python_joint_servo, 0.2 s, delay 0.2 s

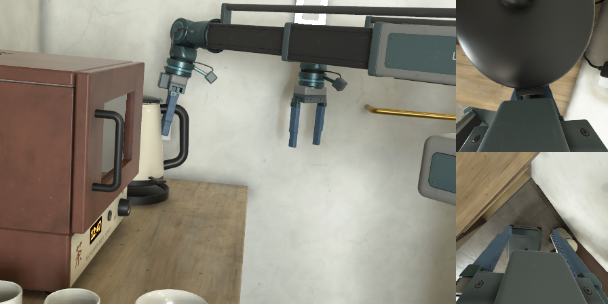R joints -11 103 108 0 -90 11, 653 -58 166, 0 0 -100, 0 -100 0, 80. L joints 0 183 218 -9 -85 61, 874 213 169, 8 15 -98, 88 -48 0, 24. Torso joints 766. Camera -239 1028 404, 72 -67 -20, -67 -74 8
right.servo_j([-0.184, 0.103, 0.108, 0.000, -1.571, 0.184])
right.gripper.move(0.080)
left.servo_j([0.008, 0.183, 0.218, -0.155, -1.482, 1.070])
left.gripper.move(0.024)
torso.move(0.766)

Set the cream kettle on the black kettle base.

left.servo_j([0.008, 0.182, 0.217, -0.156, -1.479, 1.066])
left.gripper.move(0.000)
torso.move(0.751)
